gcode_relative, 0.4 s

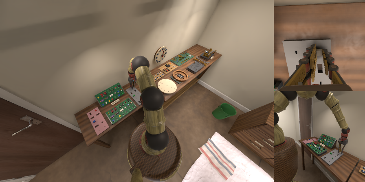R 637 -289 37, 0 0 -100, -1 -100 0, 15. Base. Camera 37 140 959, 45 -38 -81, -64 -77 0

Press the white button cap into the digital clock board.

G91 G1 X-0.5 Y2.2 Z15.9 A0.0 B0.0 C0.0 S9.0
